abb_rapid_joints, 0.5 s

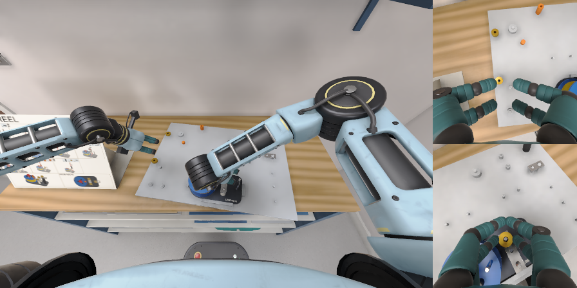R joints 99 5 -115 115 -112 93 58, 390 -39 94, 47 -33 -82, -58 -81 0, 0, tips 19 -5 130, 19 8 130, -19 20 131, -19 -18 131. L joints 99 78 -106 128 -109 63 -51, 464 265 145, 41 -11 -90, -25 -97 0, 21, tips 19 18 109, 19 -18 109, -19 -19 109, -19 19 109. Torso joints 748. Base. Head 0 52. Camera 129 2 582, 62 0 -78, 0 -100 0
T_ROB_R: MoveAbsJ [99.3,5.2,-115.2,115.1,-111.6,93.3,58.1], vmax, fine, tool0;
T_ROB_R: g_MoveTo 0.0;
T_ROB_R: Set_thumb [18.6,-4.7,130.2];
T_ROB_R: Set_index [18.6,8.5,130.3];
T_ROB_R: Set_middle [-18.6,20.3,130.8];
T_ROB_R: Set_ring [-18.6,-17.6,130.6];
T_ROB_L: MoveAbsJ [99.3,78.4,-106.0,128.0,-108.9,63.0,-50.5], vmax, fine, tool0;
T_ROB_L: g_MoveTo 20.5;
T_ROB_L: Set_thumb [18.5,18.2,108.9];
T_ROB_L: Set_index [18.6,-18.5,109.2];
T_ROB_L: Set_middle [-18.6,-19.0,108.9];
T_ROB_L: Set_ring [-18.6,18.6,109.0];
Set_torso [748.0];
Set_base [0.0,0.0,0.0];
Set_head [0.1,51.5];

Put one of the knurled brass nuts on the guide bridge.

T_ROB_R: MoveAbsJ [95.6,-1.9,-113.3,88.1,-83.3,101.4,90.0], vmax, fine, tool0;
T_ROB_R: Set_thumb [18.6,-2.8,129.4];
T_ROB_R: Set_index [18.6,5.0,128.7];
T_ROB_R: Set_middle [-18.6,16.0,129.9];
T_ROB_R: Set_ring [-18.6,-14.3,130.0];
T_ROB_L: MoveAbsJ [99.3,78.4,-106.0,128.0,-108.9,63.0,-50.4], vmax, fine, tool0;
T_ROB_L: g_MoveTo 20.6;
T_ROB_L: Set_index [18.6,-18.6,108.6];
T_ROB_L: Set_middle [-18.6,-19.0,108.8];
T_ROB_L: Set_ring [-18.6,18.5,109.1];
Set_base [0.0,0.1,0.0];
